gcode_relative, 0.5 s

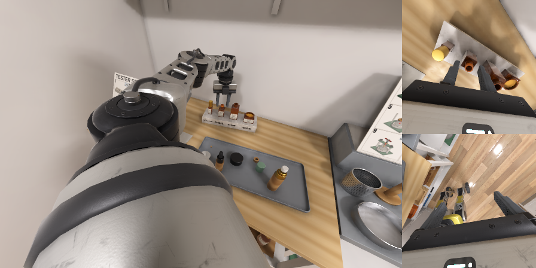R 293 -278 362, 0 0 -100, 0 -100 0, 110. L 428 649 113, -1 0 -100, 93 -37 -1, 43. Base. Head 68 43. Camera 71 77 514, 27 67 -69, 93 -38 0

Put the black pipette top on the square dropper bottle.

T2 G91 G1 X-22.3 Y-40.2 Z4.5 A0.1 B0.1 C10.2 S42.9
